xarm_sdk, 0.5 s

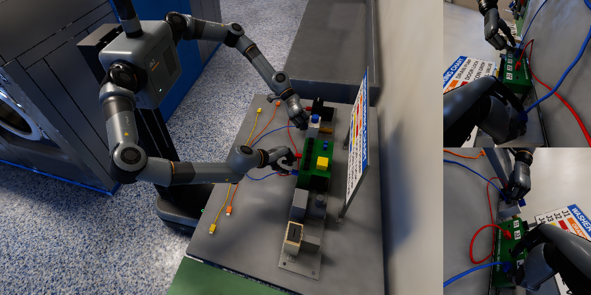R 655 -187 80, 58 -2 -81, 40 88 27, 9, tips 17 30 123, 25 66 125, 6 44 75, -13 40 66. L 689 68 60, 65 -7 -76, -15 97 -21, 7, tips 15 -30 123, 25 -60 124, 6 -45 63, -14 -43 56. Camera 673 -764 844, -29 61 -74, 95 30 -13
right.set_servo_cartesian([654.5, -187.3, 79.5, 161.7, 31.2, 145.9])
right.set_gripper_position(79)
right.move_thumb(17.4, 29.5, 123.3)
right.move_index(25.2, 66.0, 124.9)
right.move_middle(5.6, 43.9, 74.8)
right.move_ring(-13.1, 40.1, 66.4)
left.set_servo_cartesian([688.6, 68.4, 60.3, -164.3, 38.1, -161.5])
left.set_gripper_position(58)
left.move_thumb(14.5, -29.7, 123.1)
left.move_index(24.7, -60.4, 123.7)
left.move_middle(5.6, -45.2, 63.2)
left.move_ring(-13.5, -42.6, 56.1)

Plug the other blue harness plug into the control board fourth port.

right.set_servo_cartesian([600.2, -235.8, 101.7, 164.3, 30.5, 126.8])
right.set_gripper_position(105)
right.move_thumb(16.9, 27.0, 123.3)
right.move_index(24.9, 66.2, 125.0)
right.move_middle(5.6, 43.9, 74.9)
right.move_ring(-13.3, 40.2, 66.0)
left.set_servo_cartesian([655.6, 87.7, 89.3, -164.9, 37.4, -154.1])
left.set_gripper_position(140)
left.move_thumb(16.5, -23.1, 123.1)
left.move_index(25.8, -68.0, 124.8)
left.move_middle(5.6, -43.5, 71.1)
left.move_ring(-13.5, -42.0, 62.0)
